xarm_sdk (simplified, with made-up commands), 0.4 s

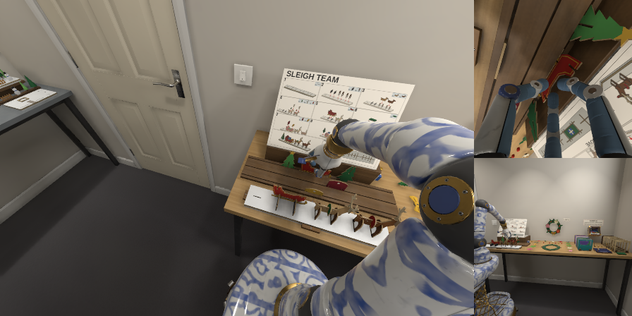R 515 -3 88, 36 -1 -93, 93 -5 36, 16, tips 0 -16 146, 14 8 147, -13 8 146. Base. Head 16 48. Camera 16 173 605, 65 19 -74, 28 -96 0
arm.set_servo_cartesian([514.5, -3.5, 87.7, 158.8, -0.6, 87.3])
arm.set_gripper_position(96)
arm.move_thumb(0.0, -16.3, 146.2)
arm.move_index(13.8, 8.1, 146.7)
arm.move_middle(-13.4, 8.2, 146.2)
base.move(0.0, 0.0, 0.0)
head.move(16.5, 47.7)

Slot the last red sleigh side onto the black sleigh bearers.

arm.set_servo_cartesian([536.5, -11.7, 51.3, 155.0, -0.3, 87.4])
arm.move_thumb(0.0, -15.8, 146.5)
arm.move_index(13.5, 8.0, 146.8)
arm.move_middle(-13.5, 8.2, 146.2)
base.move(-0.1, -0.1, 0.0)
